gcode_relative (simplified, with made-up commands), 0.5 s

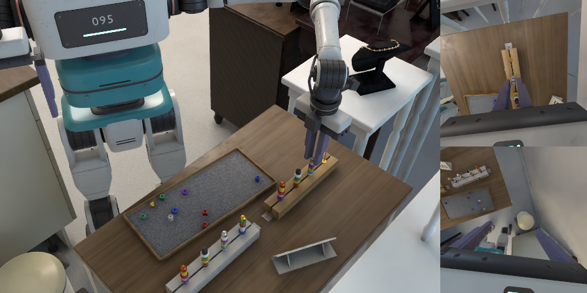R 425 -200 384, 0 0 -100, 0 -100 0, 128. L 452 436 96, 0 0 -100, 90 44 0, 18. Camera 1153 -35 966, -66 21 -72, 30 95 0

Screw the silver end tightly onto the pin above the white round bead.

T2 G91 G1 X0.2 Y0.7 Z-0.2 A-0.1 B-0.3 C-59.0 S8.2
